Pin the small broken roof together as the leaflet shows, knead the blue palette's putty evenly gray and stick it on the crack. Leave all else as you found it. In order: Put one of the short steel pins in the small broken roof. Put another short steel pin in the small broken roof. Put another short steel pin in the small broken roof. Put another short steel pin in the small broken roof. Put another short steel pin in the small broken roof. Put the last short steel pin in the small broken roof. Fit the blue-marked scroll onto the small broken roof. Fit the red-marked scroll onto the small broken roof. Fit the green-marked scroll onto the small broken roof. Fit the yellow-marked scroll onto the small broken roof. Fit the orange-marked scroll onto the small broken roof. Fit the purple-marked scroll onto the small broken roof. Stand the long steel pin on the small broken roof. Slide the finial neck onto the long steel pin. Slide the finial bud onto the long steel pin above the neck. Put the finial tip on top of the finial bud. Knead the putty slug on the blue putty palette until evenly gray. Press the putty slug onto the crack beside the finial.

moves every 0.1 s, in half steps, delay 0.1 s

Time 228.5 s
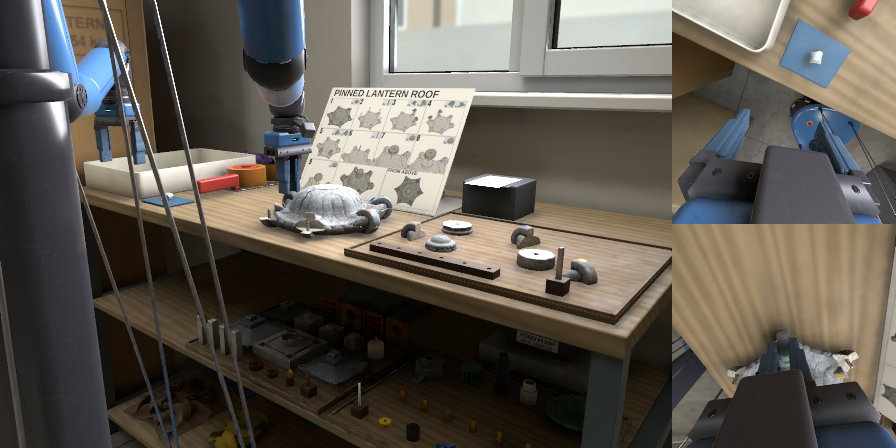C514 R475559556500600500572500569025e478490477 L379544573500600500590500456094e383505495

R500498500
hold
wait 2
R502484498500502500500
R507466493500508500500
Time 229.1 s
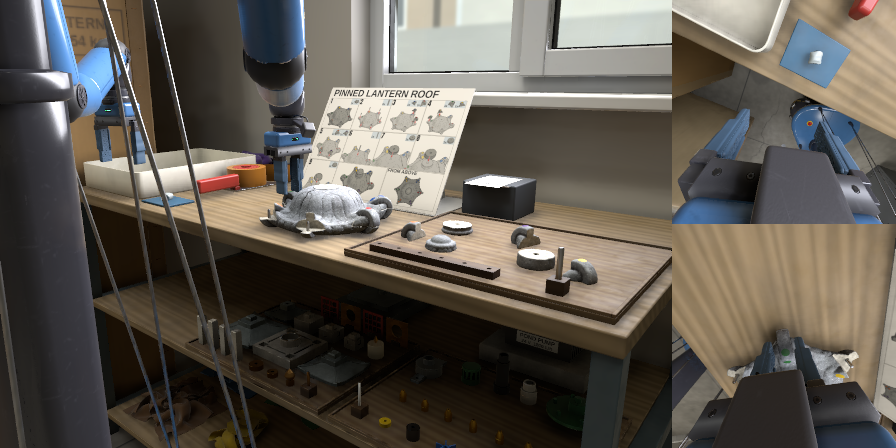C514 R475559556500600500572500569031e478491477 L379544573500600500590500456094e383505495

R527456472500524500500
R548454452500540500503
R566468436500552500500
R575486426500562500505
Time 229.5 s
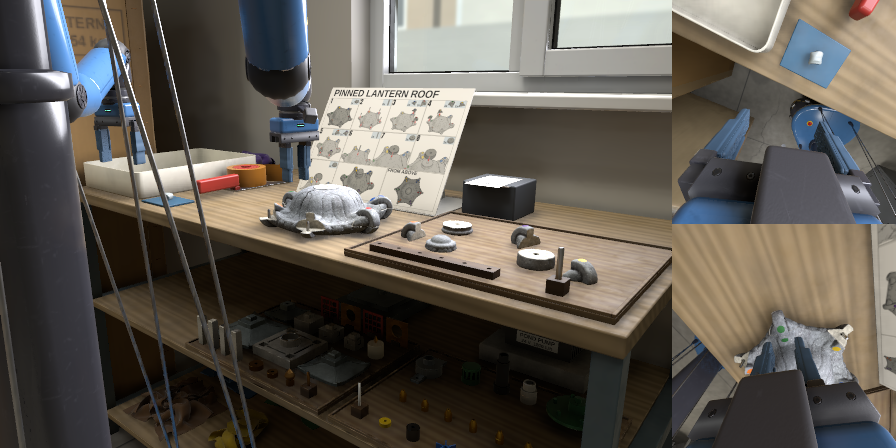C514 R481551550500600500583500556031e481495470 L379544573500600500590500456094e383505495

R577496422498566500500
R577500422498564500507
R577500422498564500500
R575500422500566500500
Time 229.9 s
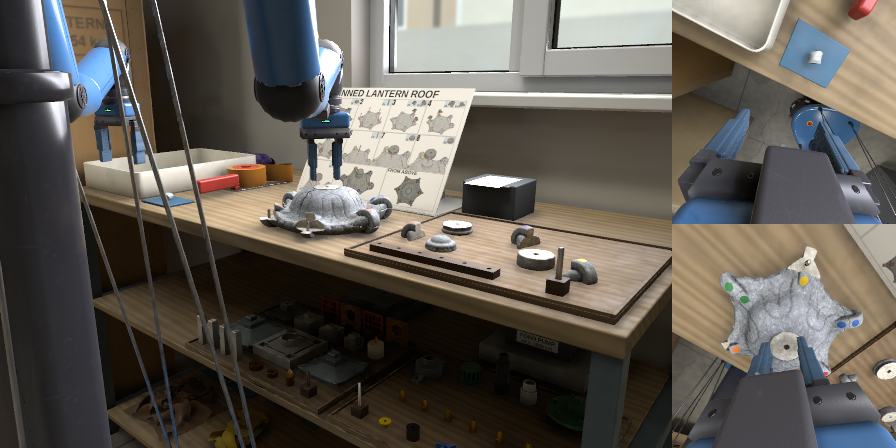C514 R497549534500600500599500511038e486502455 L379544572500600500590500456094e383505495

R575502424500566498500
R577504424498564498500
R577504424498564500500
R575504424500564500503
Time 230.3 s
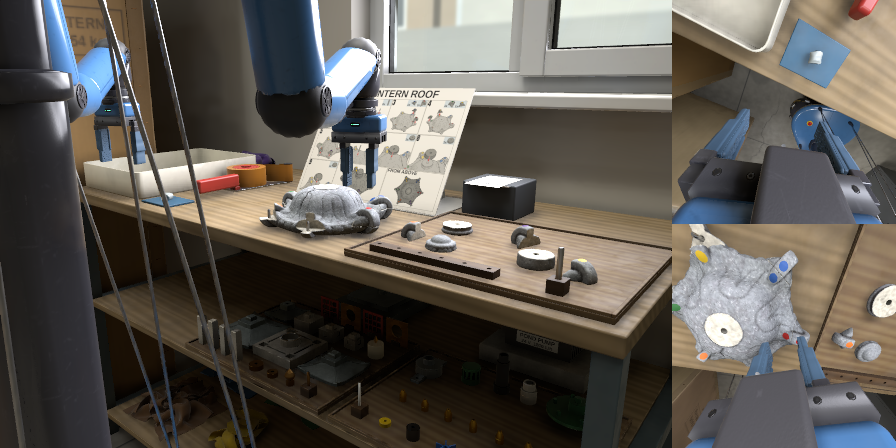C514 R516549514500600500589500455038e488506440 L379544572500600500590500456094e383505495

R575504424500564500500
R575504424498564500500
R577504424498564498500
R577504424498564498500
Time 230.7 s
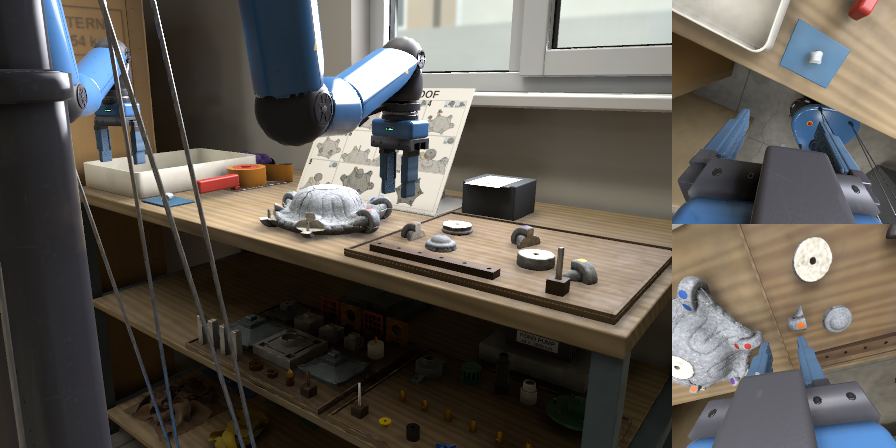C514 R531550499499600500562501421040e488507434 L379544572500600500590500456094e383505495

R577504424498564500500
R577504424500564500500
R577502424500562498500
R577504424498562498503
